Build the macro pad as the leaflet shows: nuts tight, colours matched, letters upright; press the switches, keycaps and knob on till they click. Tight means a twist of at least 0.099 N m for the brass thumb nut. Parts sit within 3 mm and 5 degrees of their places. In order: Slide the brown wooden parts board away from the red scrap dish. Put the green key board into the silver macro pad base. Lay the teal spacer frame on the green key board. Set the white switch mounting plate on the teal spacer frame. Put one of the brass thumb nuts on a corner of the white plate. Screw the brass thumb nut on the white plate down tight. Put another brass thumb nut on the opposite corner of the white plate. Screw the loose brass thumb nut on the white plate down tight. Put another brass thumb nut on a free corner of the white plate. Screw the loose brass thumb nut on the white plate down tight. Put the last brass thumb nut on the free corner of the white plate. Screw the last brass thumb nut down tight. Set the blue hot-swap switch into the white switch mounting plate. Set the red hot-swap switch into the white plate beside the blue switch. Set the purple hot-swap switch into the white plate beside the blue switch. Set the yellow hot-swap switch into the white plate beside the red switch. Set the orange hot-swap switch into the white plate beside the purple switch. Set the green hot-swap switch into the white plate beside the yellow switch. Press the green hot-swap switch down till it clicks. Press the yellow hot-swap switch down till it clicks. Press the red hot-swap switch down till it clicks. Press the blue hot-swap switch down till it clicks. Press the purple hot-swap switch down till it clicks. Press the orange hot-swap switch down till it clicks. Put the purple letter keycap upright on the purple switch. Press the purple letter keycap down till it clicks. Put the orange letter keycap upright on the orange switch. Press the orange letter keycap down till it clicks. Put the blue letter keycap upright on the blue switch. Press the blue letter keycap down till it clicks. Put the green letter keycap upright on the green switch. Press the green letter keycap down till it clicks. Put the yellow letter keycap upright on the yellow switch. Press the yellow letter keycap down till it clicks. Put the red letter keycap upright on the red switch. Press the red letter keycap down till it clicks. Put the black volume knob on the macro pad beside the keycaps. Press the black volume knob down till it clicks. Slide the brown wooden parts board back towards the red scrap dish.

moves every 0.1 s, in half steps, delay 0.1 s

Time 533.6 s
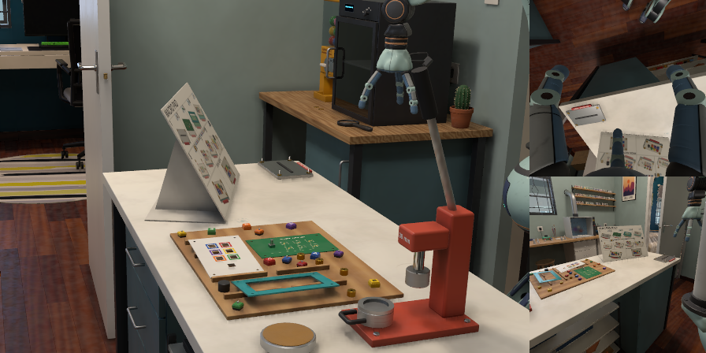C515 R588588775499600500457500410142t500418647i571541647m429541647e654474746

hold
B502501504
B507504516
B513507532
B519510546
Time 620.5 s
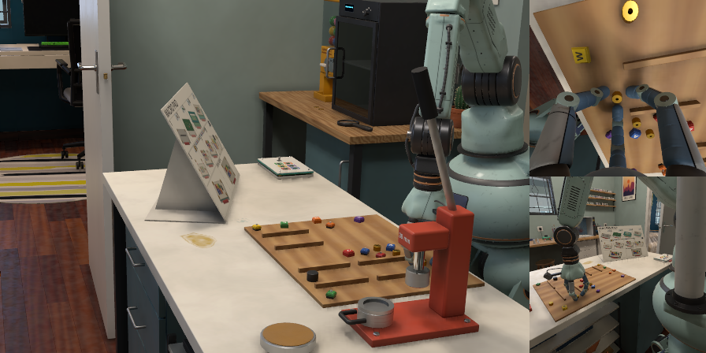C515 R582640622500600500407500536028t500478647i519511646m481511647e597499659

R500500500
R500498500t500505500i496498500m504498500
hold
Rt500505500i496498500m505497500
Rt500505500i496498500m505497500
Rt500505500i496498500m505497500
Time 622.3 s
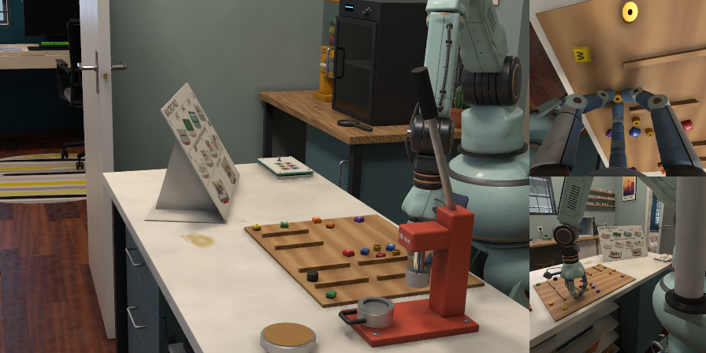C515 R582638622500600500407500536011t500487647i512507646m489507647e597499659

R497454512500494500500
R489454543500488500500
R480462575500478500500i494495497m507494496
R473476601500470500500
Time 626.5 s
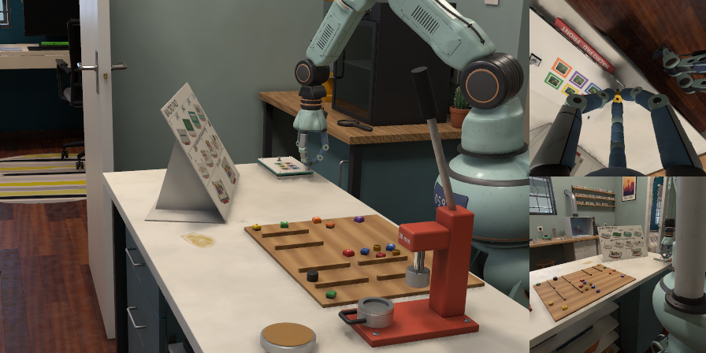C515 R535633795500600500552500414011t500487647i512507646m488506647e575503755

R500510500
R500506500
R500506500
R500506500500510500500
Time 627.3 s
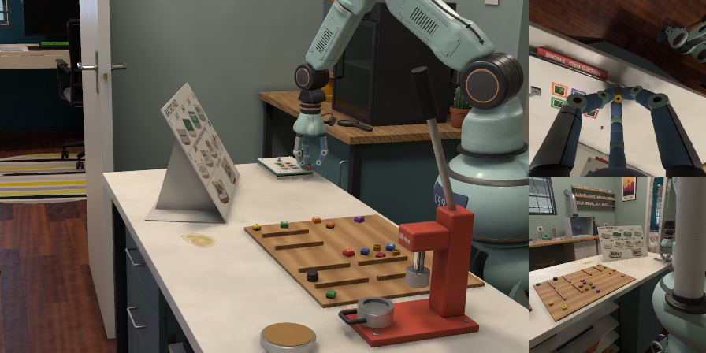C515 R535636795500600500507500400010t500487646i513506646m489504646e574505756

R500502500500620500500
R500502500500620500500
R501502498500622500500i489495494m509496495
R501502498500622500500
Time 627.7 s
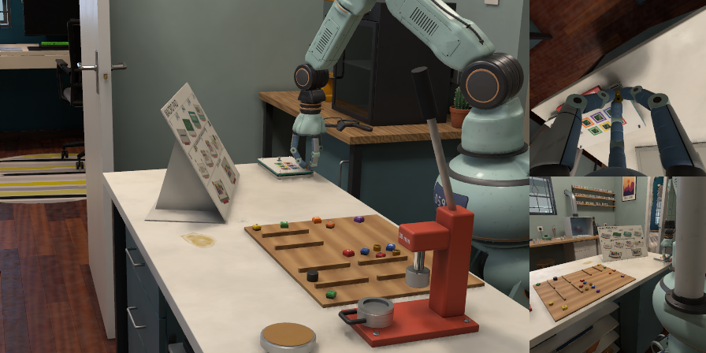C515 R535636795500600500426500433010t500487646i513505646m489504646e574505756

R500502500500620500500
R500502500500618500500
R500502500500620500500
R500500500500620500500i489495495m510497496
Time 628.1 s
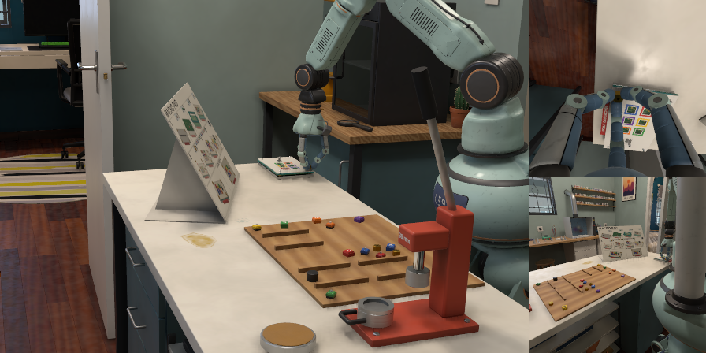C515 R536636795500600500401500517010t500487646i513506646m489504646e574505757

R498502499500618500500
R498502499500618500500
R498502499500618500500
R500502500500622500500
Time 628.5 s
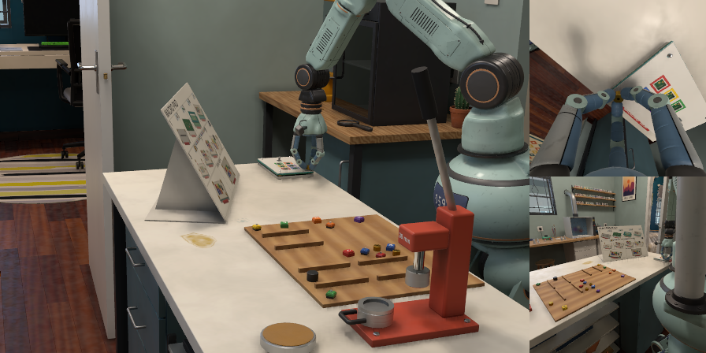C515 R536636795500600500451500587010t500488646i513506646m489505647e574505757

R500502500503618499500
R499502502503618499500
R497502501500622500500
R499502502500622500500i488496494
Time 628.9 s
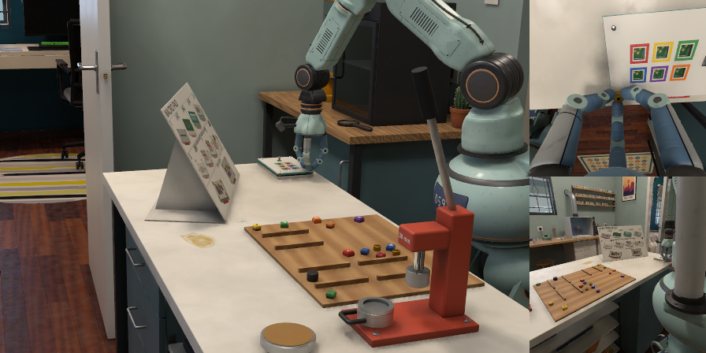C515 R536636794500600500538500592010t500488646i513506646m490505647e574505756

R499502502500618500500
R500502500502620501500
R500502500503620499500
R500502500501620498500
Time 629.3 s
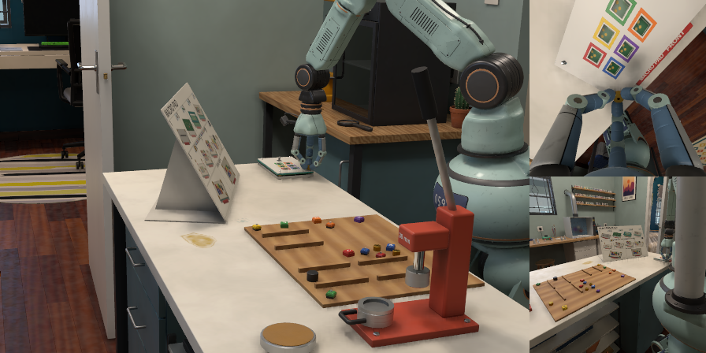C515 R536636794499600500596500528010t500488646i513506646m489505647e574505756

R502502501500620500500
R502502501500612500500
R502502501500572500500
hold
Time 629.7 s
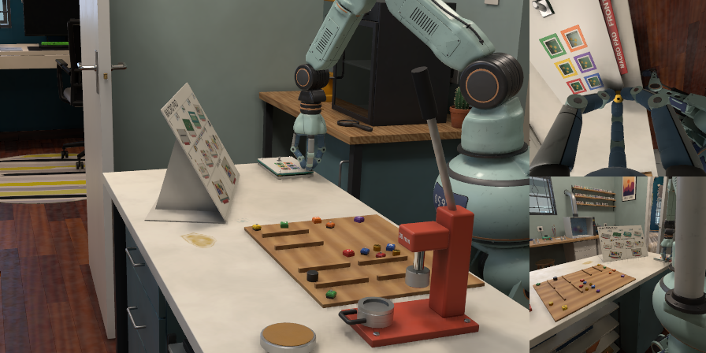C515 R535636794500600500585500448010t500488646i513506646m489505647e574505756

Ri487496494m510497495
hold
hold
Rt500504498i494498498m505499498
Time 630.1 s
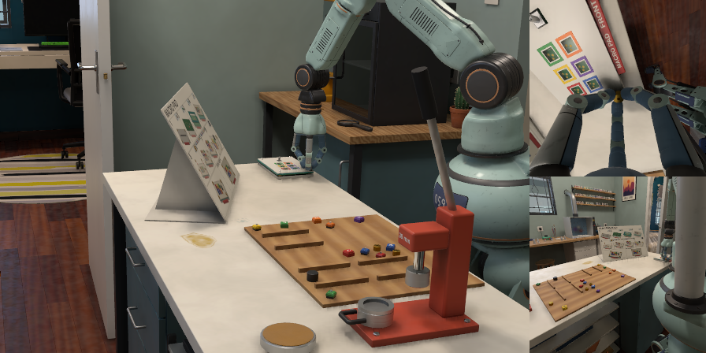C515 R535636795499600500583501444010t500488646i513506646m489505647e574505756

Rt500499500i500499500m501500500
Rt500498500i502501500m498501500
Rt500496500i504502500m497502500
Rt500496500i504503500m496502500
Ri502501500
Ri500501500m497502500
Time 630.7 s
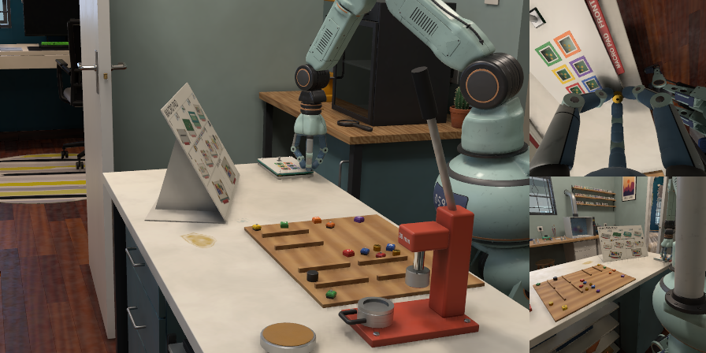C515 R536636795500600500583500444018t500483646i516508646m486507647e574505756

hold
R500492500t500499500m499502500
R499478502
R499474502500474500500i500501500
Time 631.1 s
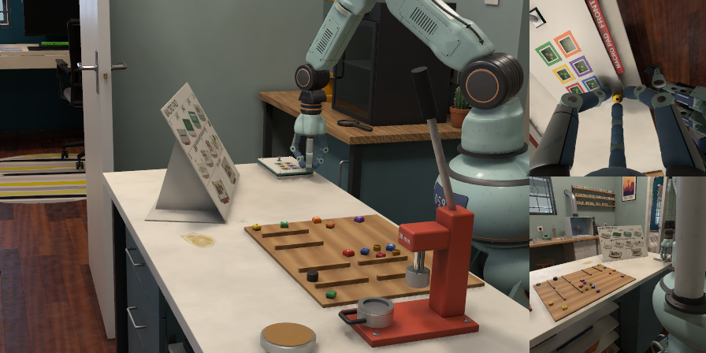C515 R536635795500600500583500444021t500482647i517509646m484509647e574505756

R499480502500426500500
R500490500500392500500t500505500i496498500m505497500
R500498500498382499500
R500502500498382499500t500505500i496498500m505497500
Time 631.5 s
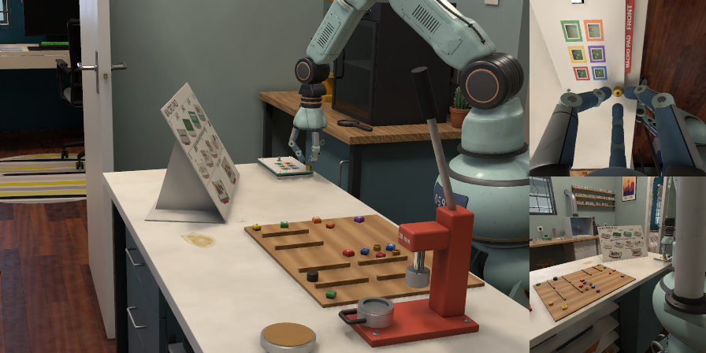C515 R535631795500600500599500488021t500482647i516509647m484509647e576502755

R500502500500380500500t500505500i496498500m505497499
R500500500499380502500t500504500i496498500
R500500500499378502500t500503499i496498498m505497498
R500500500500380500500t500509495i488493493m512493493
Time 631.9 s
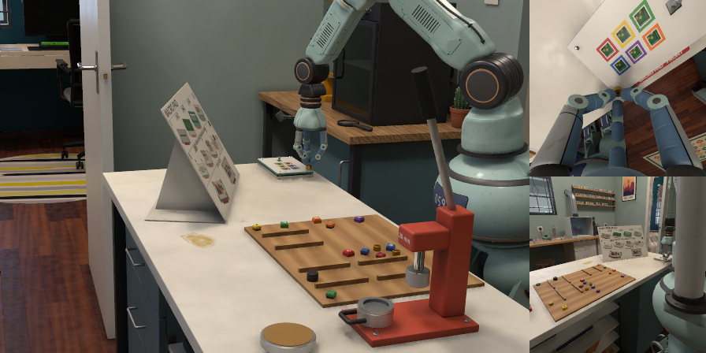C515 R535631795500600500571500570008t500489647i511507647m490506647e576502755

R500500500500382500500t500503498i496498498m504498498
R500500500498382499500t500507497i492495496m507496495
R500502500498380499500t500501500i499500500m501500500
R500502500499380502500
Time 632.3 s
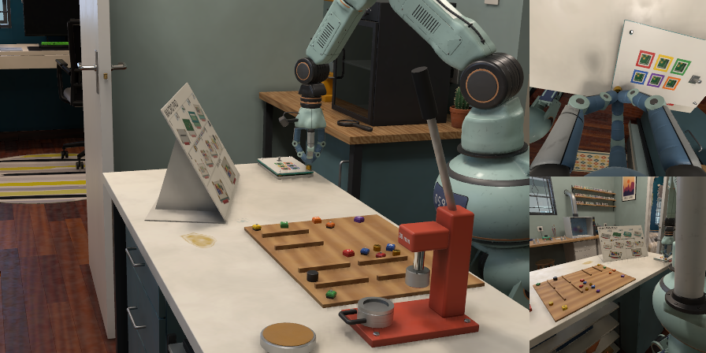C515 R536631795500600500489500599000t500492645i507504645m494503645e576502755

R500500500499378502500
R500500500500380500500
R500500500500380500500t500498501i501501502m498501501
R500500500498380499500
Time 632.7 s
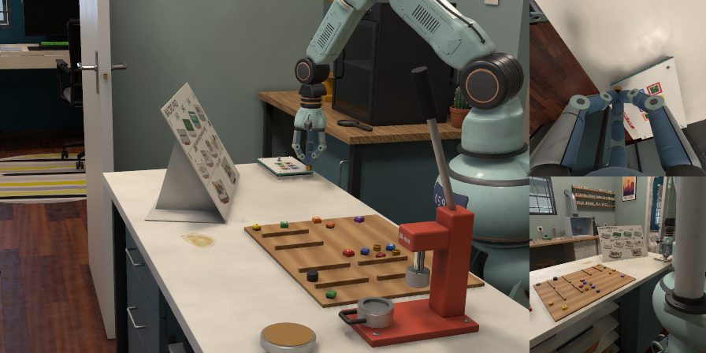C515 R535632795500600500415500553001t500492645i507504645m493504645e576502755

R500500500498380499500t500499501
R500502500500382500500
R500502500500382500500
R500500500500380500500
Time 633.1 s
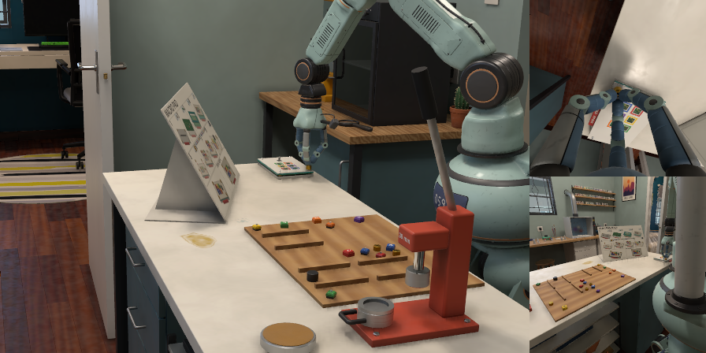C515 R535632795500600500406500467004t500490647i509505647m492505646e576503755

R500500500499378502500
R500500500499378502500
R500500500500380500500
R500502500500382500500
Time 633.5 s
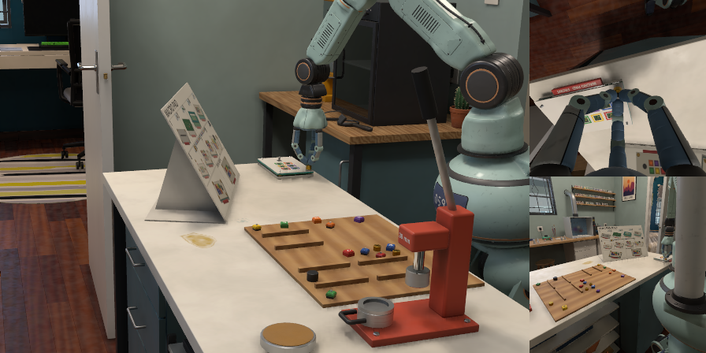C515 R535632795499600500467500405004t500490647i509505647m492505646e576502755

R500502500500382500500
R500500500500406500500
R500500500500454500500
R500500500
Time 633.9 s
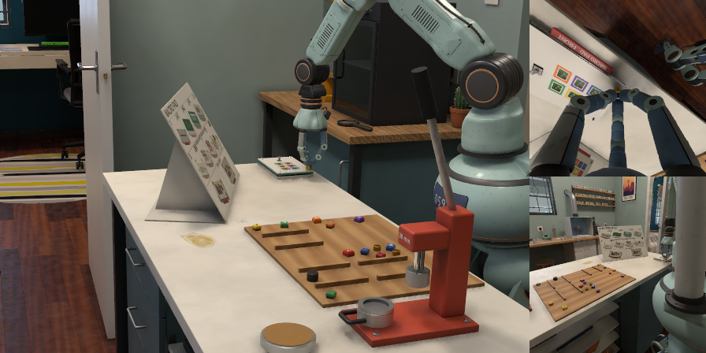C515 R535632795500600500547500412004t500490647i509505647m492505646e576503755

hold
hold
R500512500
R500522500500508500500
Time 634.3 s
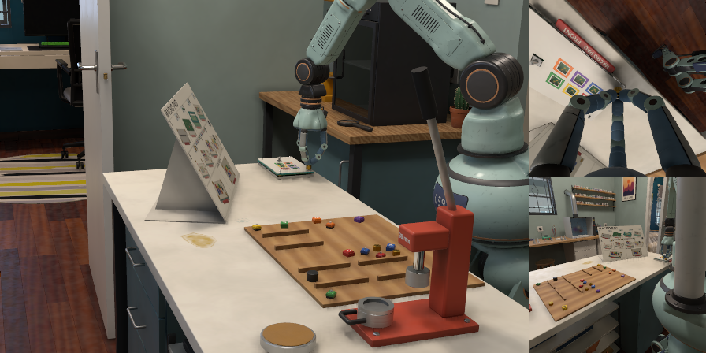C515 R535632795500600500551500414004t500490647i509505647m492505646e576503755

R500516500500550500500
R500512500500594500500
R500512500500614500500
R500512500500622500500
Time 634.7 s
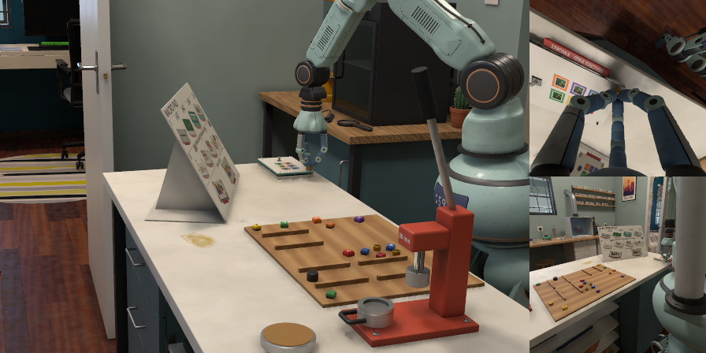C515 R536634795500600500519500402004t500490647i509505646m492505646e575504756

R499512502501622498500m499500501
R499512502501624498500
R500512500500622500500i500500501
R500512500500622500500
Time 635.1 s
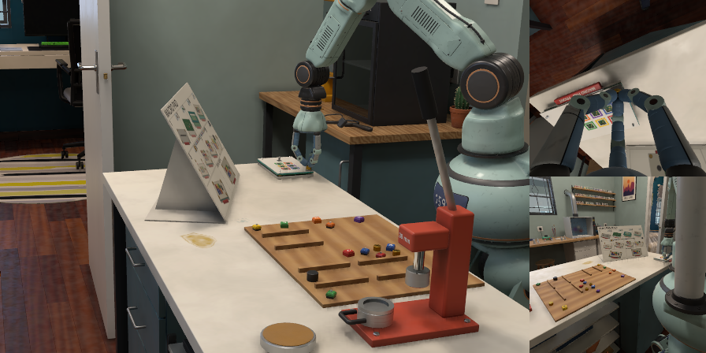C515 R535634795500600500435500424004t500490647i509505646m492505646e575504756

R502512501500622500500m499500502
R502512501500622500500
R502512501498622499500i500501501
R500512500499622497500
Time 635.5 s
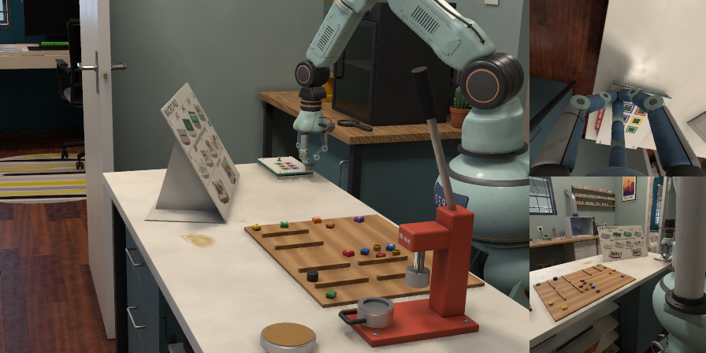C515 R535634795499600500400499504003t500490647i509504647m492505646e575504756

R501512498499624497500
R501512498500620500500
R503512499500620500500i500502501m498501502
R501512498500624500500
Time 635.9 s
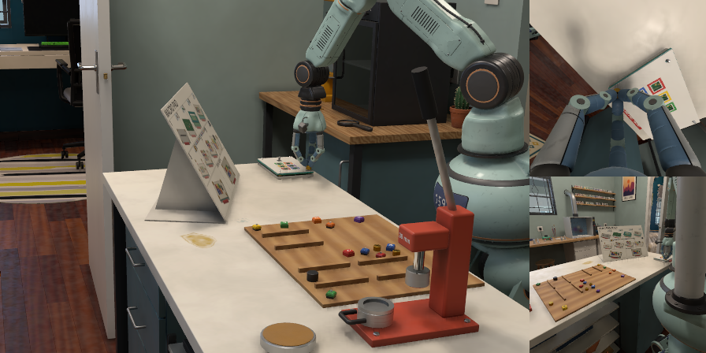C515 R535634795500600500441500580003t500490647i509504647m492504647e575504756

R501512498498622499500
R501512498498622499500m497501501
R501512498500620500500i500502500
R499512497501620498500
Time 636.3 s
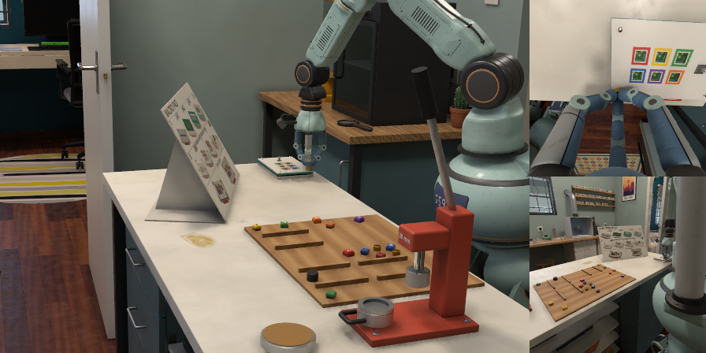C515 R535634795500600500527500596003t500490647i509504647m492505647e575504756

R499512497500624500500
R501512498500622500500t500499500i500502501
R500512500500620500500m497500502
R500512500500622500500
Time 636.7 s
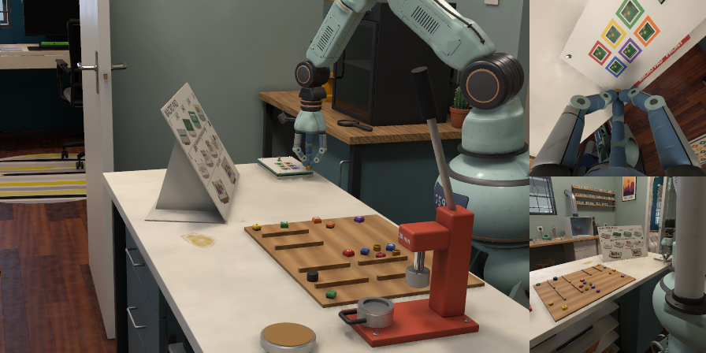C515 R536634795500600500592500539004t500490646i509505646m492505646e575504756

R498512499500620500500
R498512499498614499500
R498512499498572499500
R500512500500528500500
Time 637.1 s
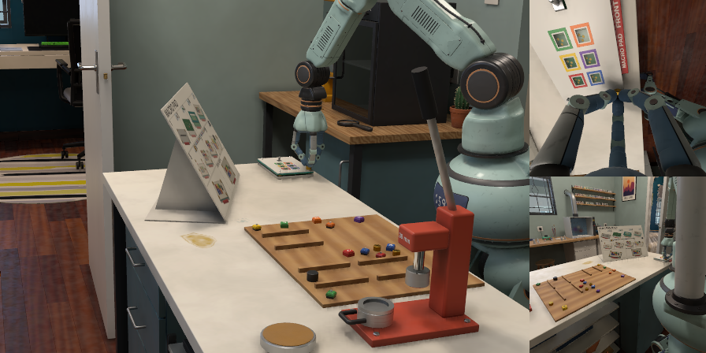C515 R536634795500600500589500455004t500490646i509505646m492505646e575504756

hold
Rm496500502
R498510499
R498498499
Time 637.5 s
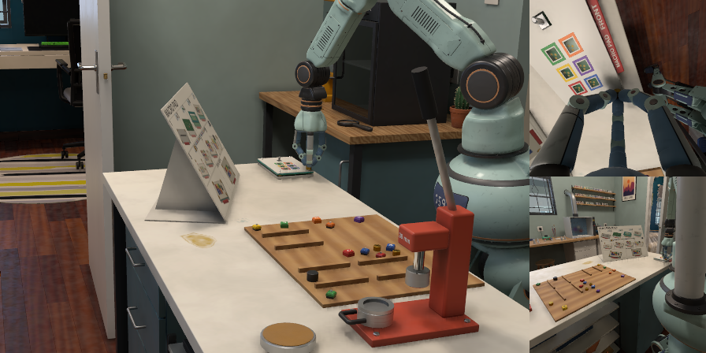C515 R536634795500600500583500444004t500490646i509505646m492505646e575504756

R498488499500492500500
R500486500500450500500i500500501m499500501
R500492500500406500500i500499499m502500499
R500500500500388500500i500498499m503500499
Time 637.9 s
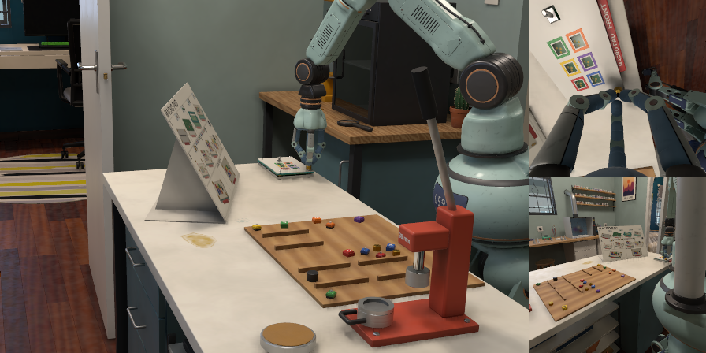C515 R535632795500600500591500459007t500490646i509507647m488505648e576502755

R500502500500382500500
R500502500500378500500
R500500500500382500500t500501500
R502500501498380499500
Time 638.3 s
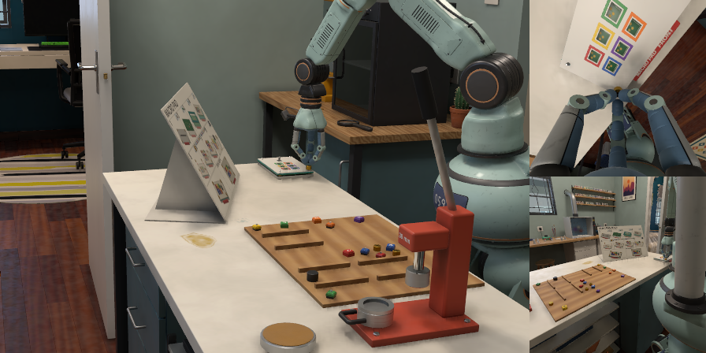C515 R535632795500600500590500543005t500489646i509505646m491505647e576503755

R502500501497382501500
R500500500499382502500
R500500500500378500500
R500502500500378500500
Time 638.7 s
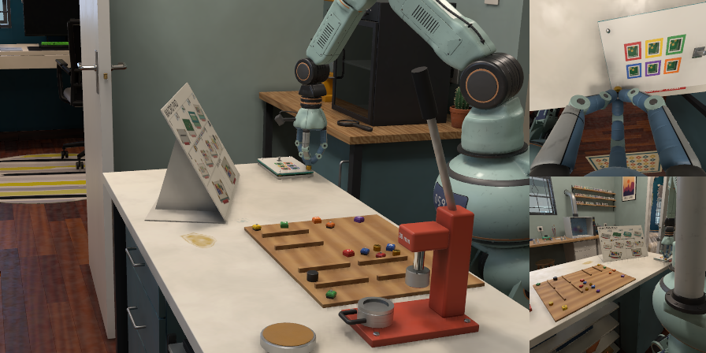C515 R536632795500600500524500597004t500490646i509505646m491505647e576502755

R500502500498380499500
R500500500498380499500
R500500500499380502500
R500500500499378502500
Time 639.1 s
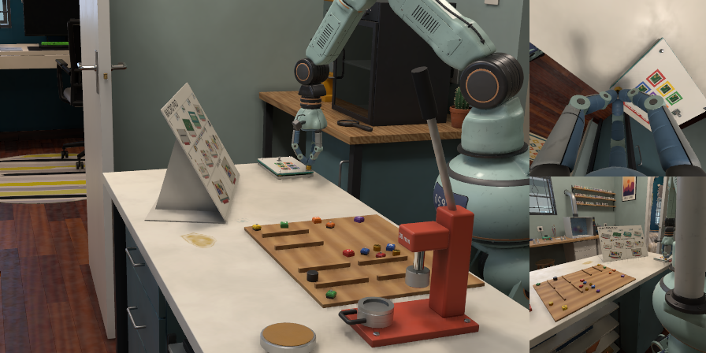C515 R536632795500600500438500579004t500490646i509505646m491505647e576503755

R500500500500382500500
R500502500500380500500
R500502500500382500500
R500500500500380500500
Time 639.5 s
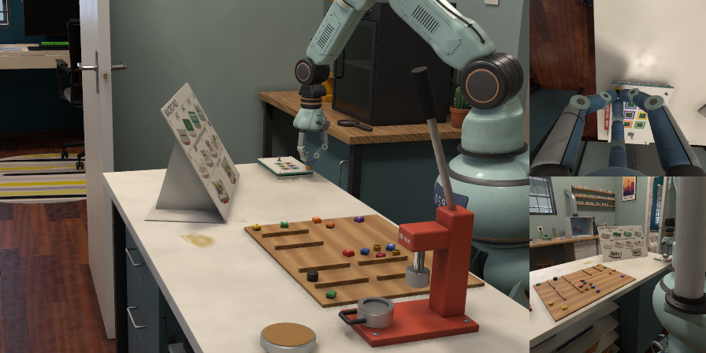C515 R535632795500600500400500501004t500490646i509505646m491505647e576503755

R500500500498378499500
R500500500498380499500
R500500500500380500500
R500500500499382502500
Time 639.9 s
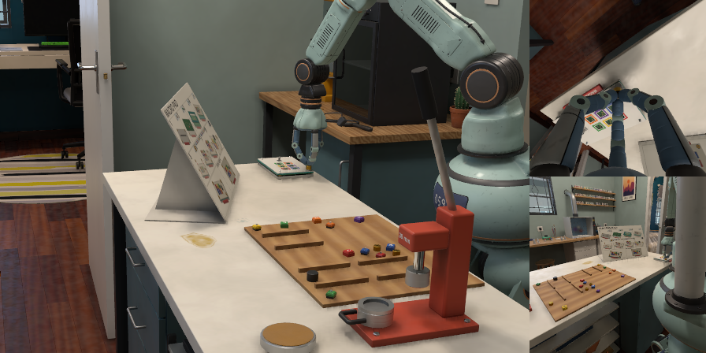C515 R536632795500600500438500422004t500490646i509505646m491505647e576503755

R500502500499380502500
R500502500500378500500
R500500500500388500500
R500500500500430500500
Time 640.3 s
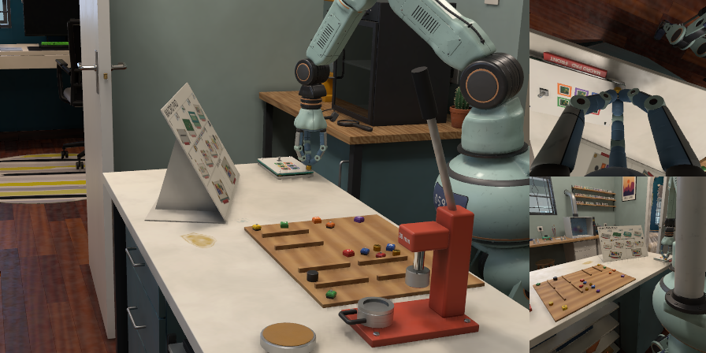C515 R536632795500600500522500403004t500490646i509505646m491505647e576503755

R500500500500476500500
hold
hold
R500510500
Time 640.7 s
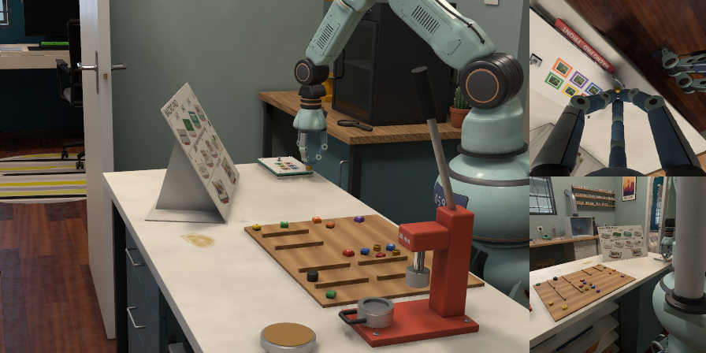C515 R535632795500600500552500414004t500490646i509505646m491505647e575503755

R500520500500508500500
R500516500500550500500
R500512500500596500500t500499501m500499500
R500512500500618500500
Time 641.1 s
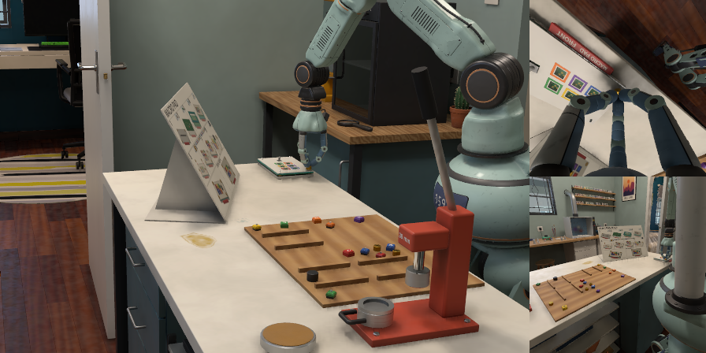C515 R535634795500600500538500408004t500491646i509505646m492506647e575504756

R500512500501622498500t500498501
R500512500501620498500
R500512500500620500500i499500501
R500512500500622500500t500498501m499498500
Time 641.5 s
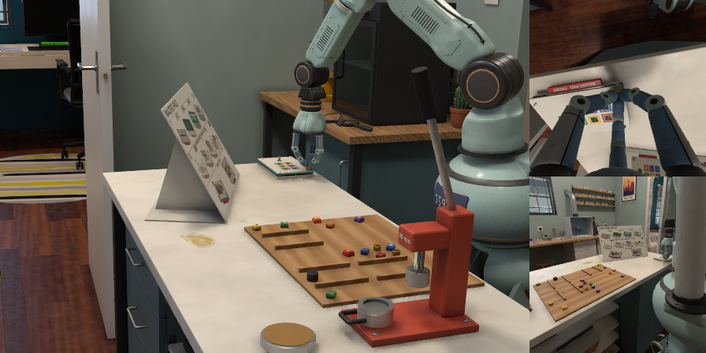C515 R535634795500600500453500412004t500491646i510505646m492506647e575504756

R500512500500620500500i498501501
R500512500500622500500t500498501
R502512501500620500500
R502512501500620500500
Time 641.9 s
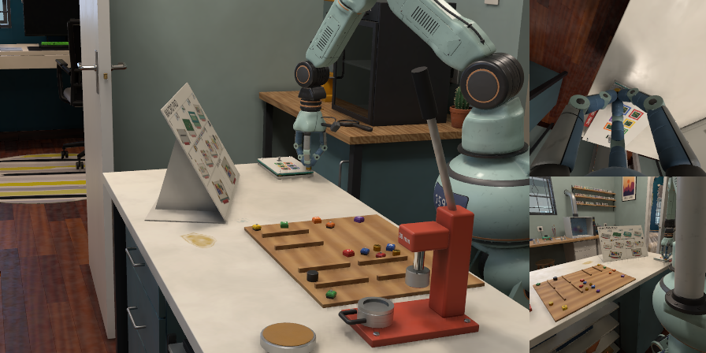C515 R535634795500600500402500483004t500490646i508504647m491505647e575504756

R502512501500622500500
R503512499498624499500i500502500
R503512499498624499500
R501512498501622498500
